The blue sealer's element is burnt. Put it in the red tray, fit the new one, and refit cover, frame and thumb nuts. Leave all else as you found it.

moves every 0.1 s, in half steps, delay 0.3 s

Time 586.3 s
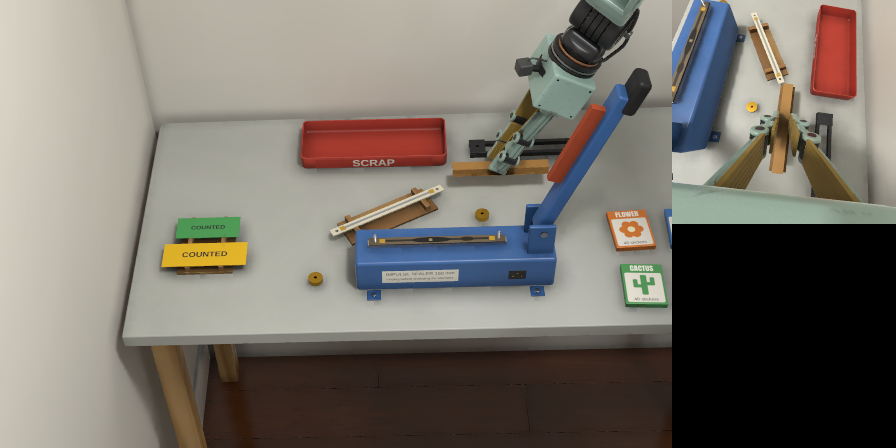C545 R561850634456590500501501600020e609674569

R500522500
R500512500
R500504500501500498526
hold
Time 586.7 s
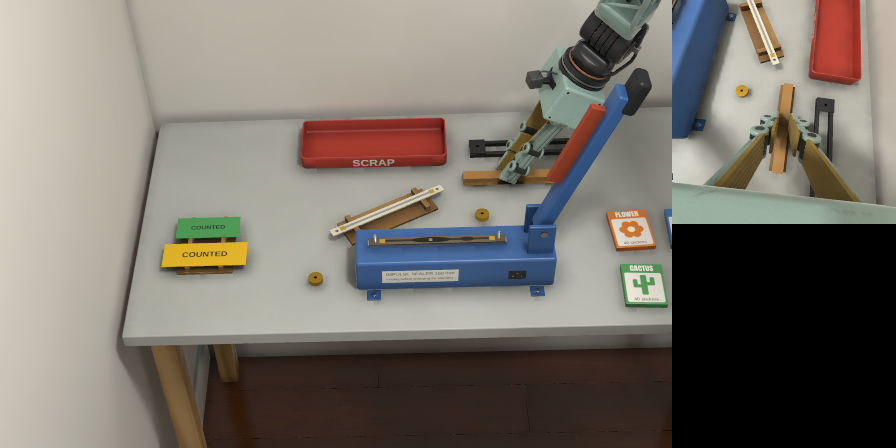C545 R565859637456590501501500600020e612682576

hold
hold
hold
hold
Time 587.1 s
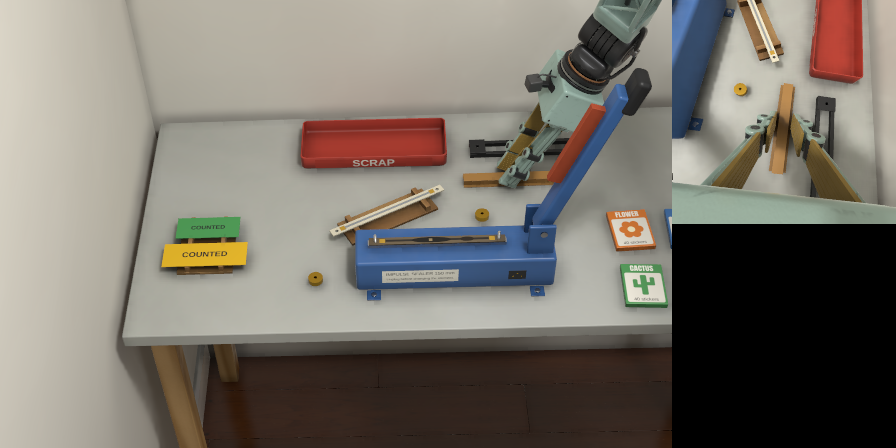C545 R565860637456590501501499600037e612683576

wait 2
R500490500
R498478499500500500490
R498468496
R492462494
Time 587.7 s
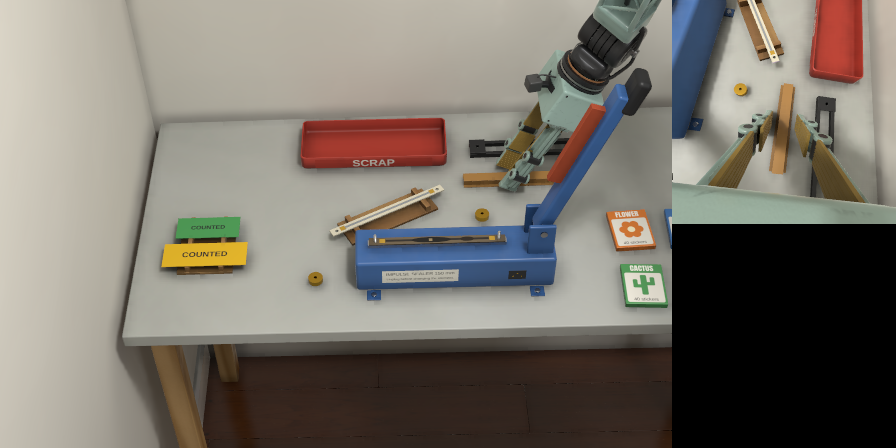C545 R565860637456590501501499600046e612683576

R475452484
R457444471
R443446459
R436450448
